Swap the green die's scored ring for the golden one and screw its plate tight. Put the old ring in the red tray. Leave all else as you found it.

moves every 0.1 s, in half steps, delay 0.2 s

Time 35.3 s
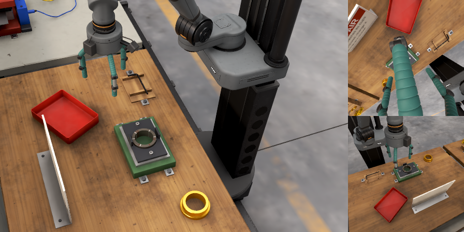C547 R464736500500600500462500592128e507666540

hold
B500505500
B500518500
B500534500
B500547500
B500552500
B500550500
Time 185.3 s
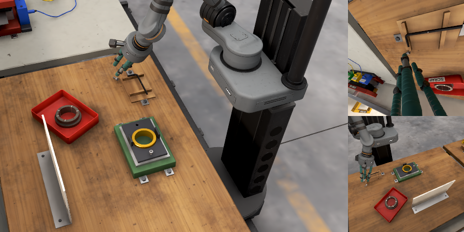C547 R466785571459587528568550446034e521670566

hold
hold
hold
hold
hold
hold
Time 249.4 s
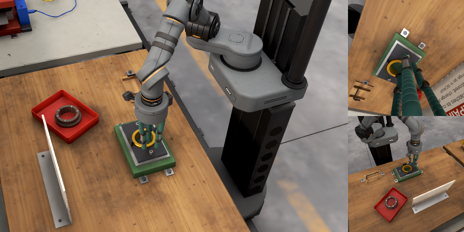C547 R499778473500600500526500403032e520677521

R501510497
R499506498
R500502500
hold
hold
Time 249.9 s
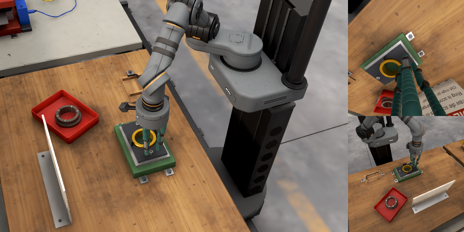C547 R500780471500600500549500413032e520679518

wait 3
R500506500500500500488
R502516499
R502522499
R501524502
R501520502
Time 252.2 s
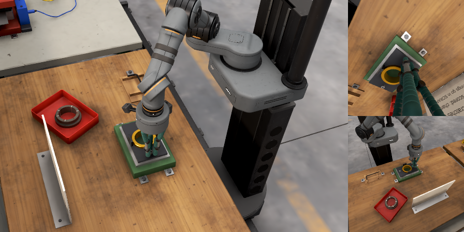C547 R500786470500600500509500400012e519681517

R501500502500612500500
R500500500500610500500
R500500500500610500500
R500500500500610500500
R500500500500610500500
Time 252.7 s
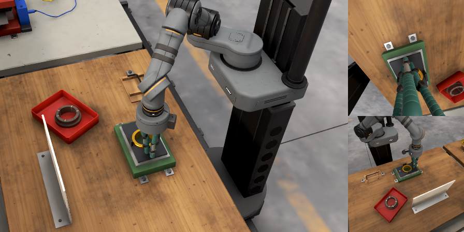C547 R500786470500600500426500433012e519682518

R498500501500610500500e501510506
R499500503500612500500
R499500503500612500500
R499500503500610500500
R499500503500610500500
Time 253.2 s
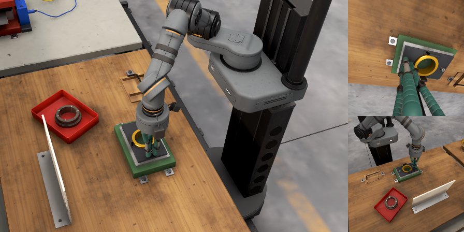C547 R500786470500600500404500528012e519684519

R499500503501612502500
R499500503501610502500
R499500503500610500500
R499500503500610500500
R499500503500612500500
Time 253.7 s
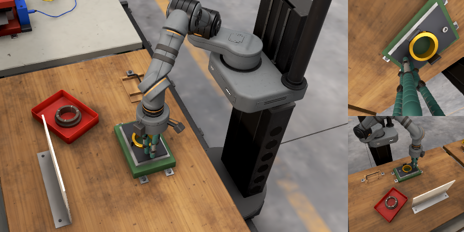C547 R500786470500600500474500597012e520685519

R499500503500610500500e506518508
R499500503501610502500
R499500503501610502500
R499500503500610500500
R499500503500612500500
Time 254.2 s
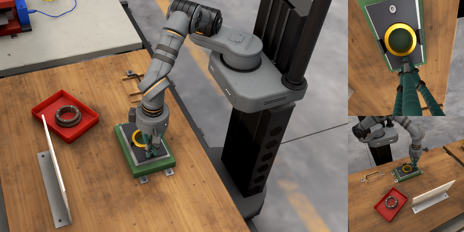C547 R500786470500600500569500573012e520688520

R499500503500612500500
R499500503500610500500e502512504
R498500501500596500510
R498500501500520500508
R500500500500436500500
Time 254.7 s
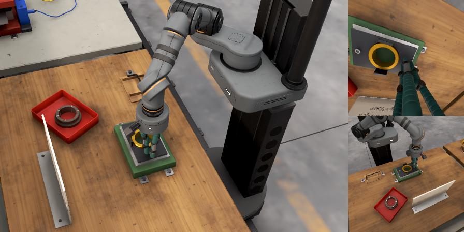C547 R500786470500600499598500479012e521690521

R502500499502394499500
R502500499500386500500
R500500500500388500500e498494496
R500500500500386500500
R500498500500388500500
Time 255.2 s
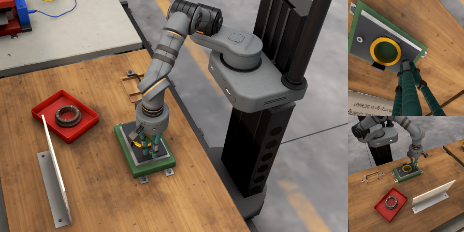C547 R500786471500600500597500524020e520688521

R500500500500386500500
R498500501500386500500
R500500500500388500500
R500500500502388499500e497498497
R500500500502388499500
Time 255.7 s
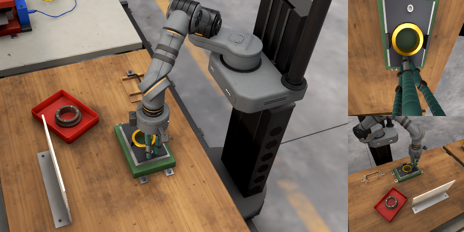C547 R500786471500600500527500596020e520686520

R500500500499388498500
R500500500499386498500
R500500500500386500500
R499500498500388500500
R500500500500388500500
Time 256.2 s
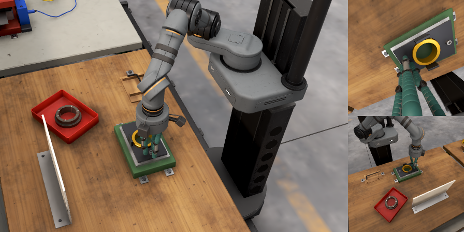C547 R500786471500600500431500572020e519684519

R500500500502388499500e499502498
R500500500500386500500
R500500500500386500500
R500500500500388500500
R500500500502388499500
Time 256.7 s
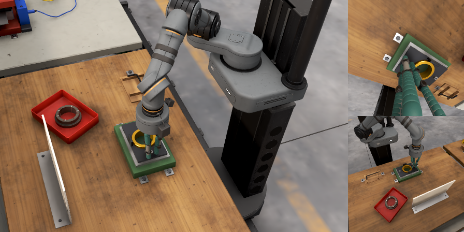C547 R500786471500600500403500477020e519683518

R500500500500386500500
R500500500500386500500
R500500500500388500500
R500500500500396500500e500502500
R500500500500432500500
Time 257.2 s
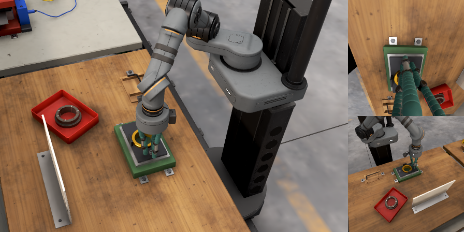C547 R500786471500600500472500404020e519681517

hold
hold
hold
R500500500500500500487
hold
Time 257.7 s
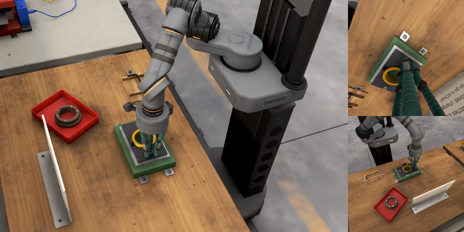C547 R500786471500600500522500402020e519681517

hold
hold
hold
hold
R501500502500526500500
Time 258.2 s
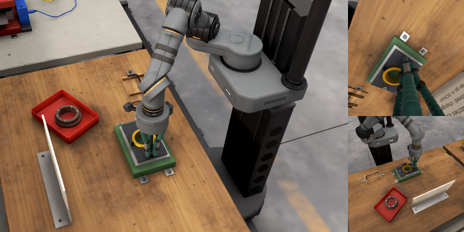C547 R500786470500600500522500402012e519681517

R501500502500570500500
R501500502500602500500
R501500502502612499500
R501500502502612499500
R501500502500612500500e500510504
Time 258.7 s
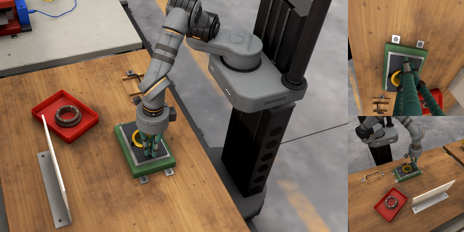C547 R500786470500600499468499405012e519681518

R501500502500612500500
R501500502500614500500
R501500502500614500500
R501500502500612500500
R501500502500612500500
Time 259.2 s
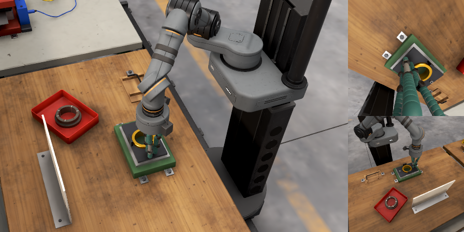C547 R500786470500600500402500480012e519683518

R501500502500614500500e500512504
R501500502500614500500
R501500502500614500500
R501500502500614500500
R501500502501614502500
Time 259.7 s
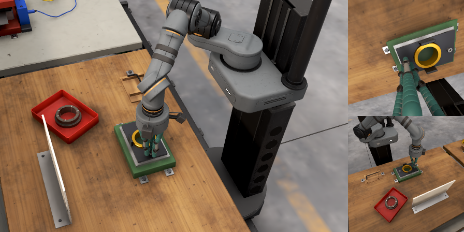C547 R500786470500600500441500581012e520685519

R501500502501614502500
R500500500500612500500
R498500501500612500500e502512505
R498500501500614500500
R498500501500614500500
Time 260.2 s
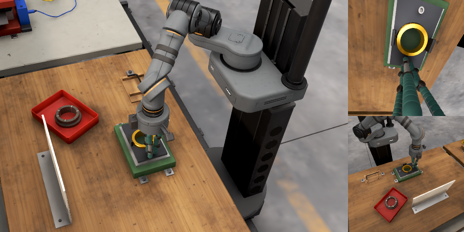C547 R500786470500600500540500592012e520687520

R498500501500612500500
R498500501501614502500
R498500501501614502500
R498500501501614502500e505516506
R498500501501614502500
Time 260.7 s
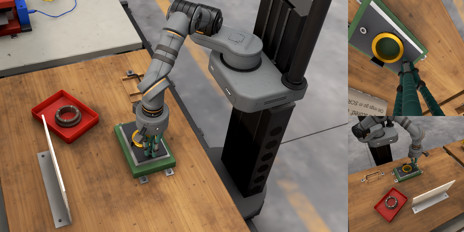C547 R500786470500600500598500521012e520688520

R498500501500562500510
R498500501500474500508
R498500501500410500500
R502500499500388500500
R502500499500386500500
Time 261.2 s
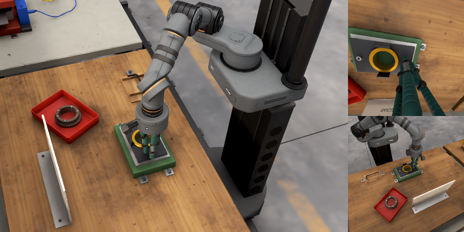C547 R500786471500600500600500493020e520690521

R500500500500386500500
R500500500500386500500
R500500500500388500500
R500500500500388500500e498496496
R500500500501388497500
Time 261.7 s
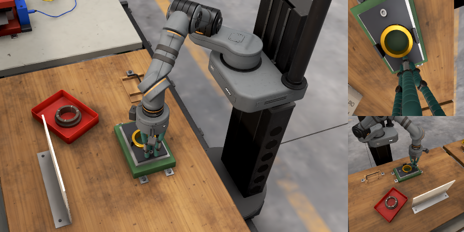C547 R500786471500600500564500576020e520687520

R500498500501386497500
R500500500500386500500
R501500502500386500500
R500500500500388500500
R499500498500388500500e499498498
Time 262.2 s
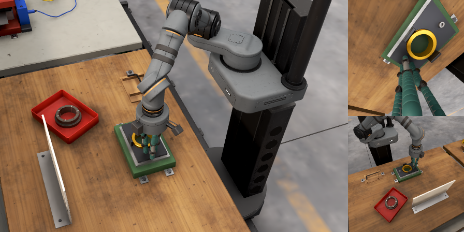C547 R500786471500600500456500590020e520685519

R500500500500388500500
R501500502500386500500
R500500500502386499500
R497500499502388499500
R497502499499386498500e497498497
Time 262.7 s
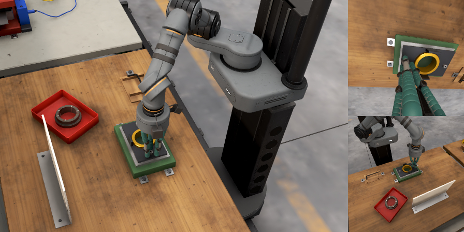C547 R501786471500600500402500518020e520683518

R500500500499386498500
R503498501500386500500
R502500499500388500500
R500502500500386500500
R498500501500386500500
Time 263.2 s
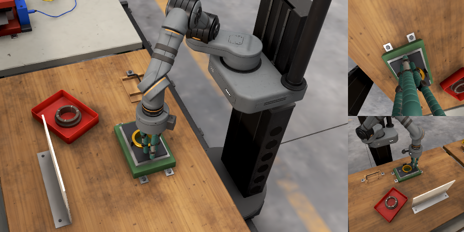C547 R500786471500600500435500424020e519682518

R500498500500386500500e499500498
R500500500500388500500
R500500500500388500500
R500502500500412500500
R500500500500456500500
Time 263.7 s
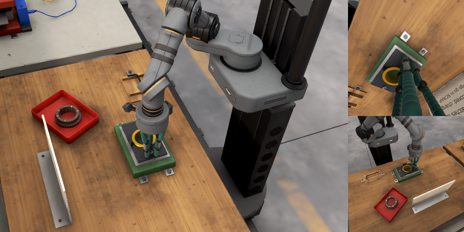C547 R500786471500600500543500410020e519681517

hold
hold
hold
R499500498500500500487
hold
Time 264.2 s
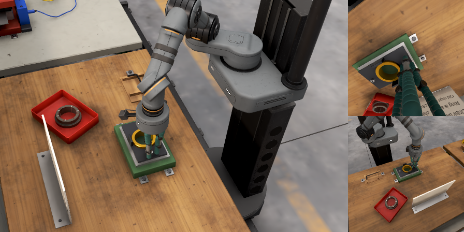C547 R500786471500600500559500420020e519681517

hold
hold
hold
hold
R501500502500526500500
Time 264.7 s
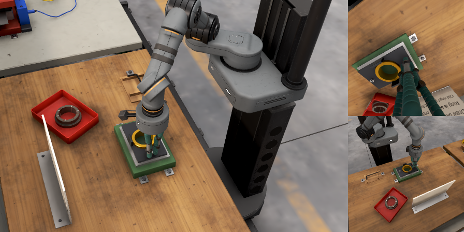C547 R500786470500600500560500420012e519681517

R501500502501570502500
R501500502501602502500e503508501
R500500500500612500500
R500500500499612498500
R500500500500614500500
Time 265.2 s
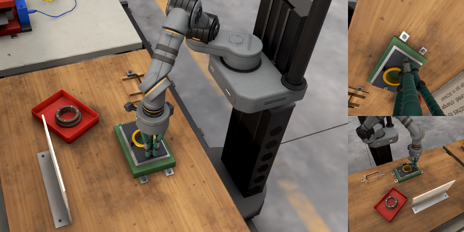C547 R500786470499600500499500400012e519682517

R500500500500614500500e500506504
R500500500500612500500
R501500502500612500500
R498500501500614500500
R498500501500614500500
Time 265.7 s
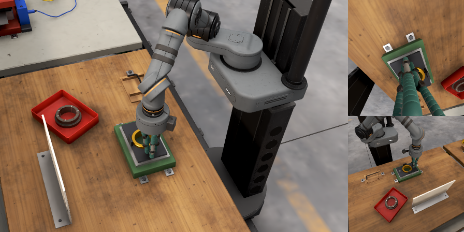C547 R500786470500600500413500450012e519683517

R499500503500612500500
R500500500500612500500e501510508
R501500502501612502500
R499500503501612502500
R499500503500614500500
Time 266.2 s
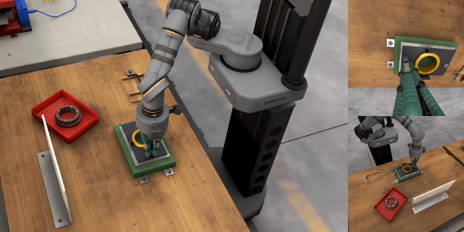C547 R500786470500600500413500550012e519684518

R499500503500614500500
R499500503500614500500
R499500503501614502500
R499500503501612502500
R499500503501614502500
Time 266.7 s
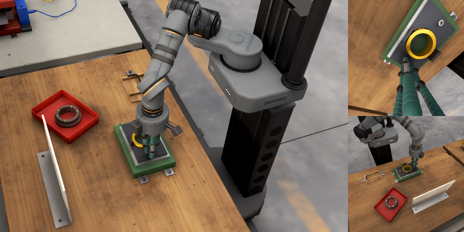C547 R500786470501600500490500599012e519685519

R499500503500612500500
R499500503500612500500e507518510
R499500503501612502500
R499500503501612502500
R499500503500614500500
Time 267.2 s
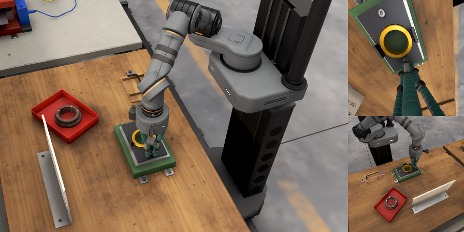C547 R500786470500600500581500559012e520687520

R499500503500614500500
R499500503500614500500e502512504
R499500503500564500510
R499500503500476500508
R500500500502410499500
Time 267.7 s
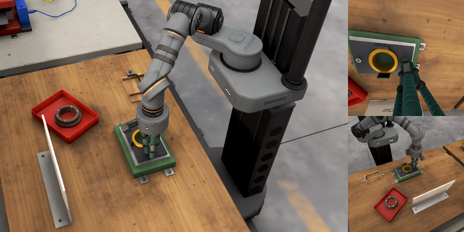C547 R500786470500600499593500463012e521690521

R501500497502388499500
R501500497500386500500
R500500500500386500500
R500500500500386500500e502500499
R500500500500386500500
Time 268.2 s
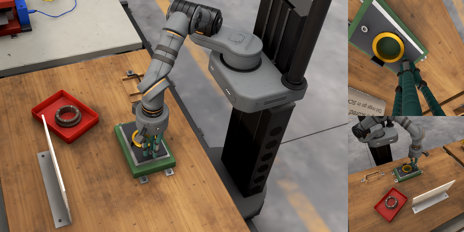C547 R500786471500600500590500543020e520688520

R501500502499386498500
R500500500499388498500
R499500498500388500500
R500500500500388500500
R500500500500386500500
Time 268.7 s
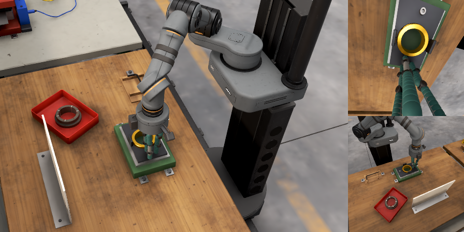C547 R500786471500600500508500600020e520686520

R500500500500386500500
R500500500502386499500
R500500500502388499500e499500498
R500500500500388500500
R501500502499388498500
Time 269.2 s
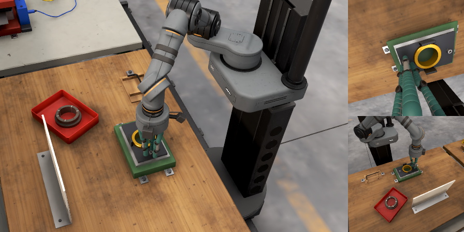C547 R500786471500600500417500556020e519684518

R500500500500386500500
R499500498500386500500
R500500500502388499500
R500500500502388499500
R500500500500388500500e501502502
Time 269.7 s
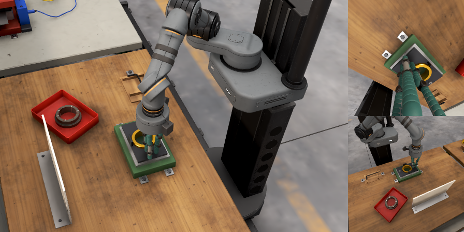C547 R500786471500600500410500457020e519683518

R500500500500386500500
R501500502500386500500
R500500500500388500500
R499500498500412500500
R500500500500456500500
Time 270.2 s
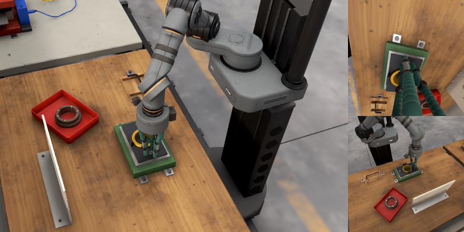C547 R500786471500600500491500400020e519682517

R500500500500488500500
hold
R500500500
R500500500500502500487
hold
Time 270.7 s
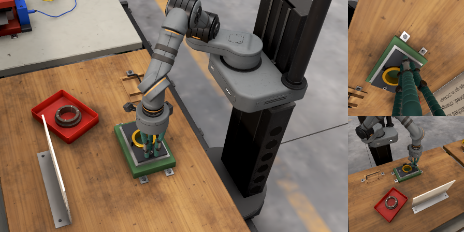C547 R500786471500600500522500402020e519681517

hold
hold
hold
hold
R501500502502524499500
